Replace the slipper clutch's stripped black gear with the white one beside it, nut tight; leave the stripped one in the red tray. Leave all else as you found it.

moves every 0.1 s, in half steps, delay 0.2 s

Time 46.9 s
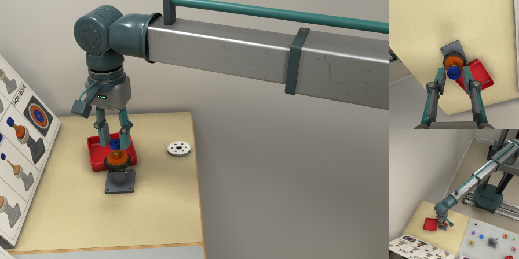C533 R460631446500600500409500542032e483575437

R500500500500656500500
R500500500500648500500
R500500500500610500500
hold
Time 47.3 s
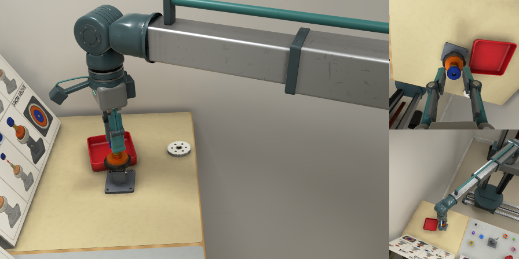C533 R460631446500600500470500595032e483575437

hold
hold
hold
hold
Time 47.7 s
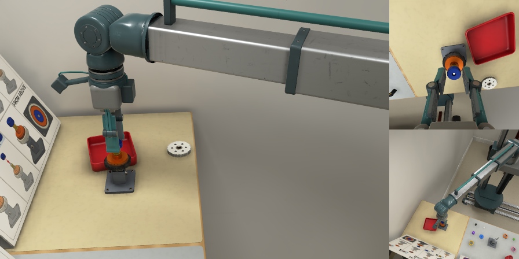C533 R460631446500600499507500600032e483575437

R500500500502500500468
hold
hold
hold
hold
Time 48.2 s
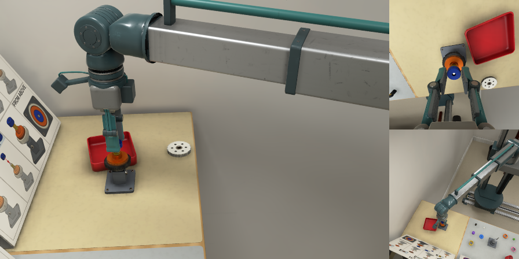C533 R460631446500600500508500600026e483575437

hold
R500500500500494500500
R500500500500454500500
R500500500500408500500
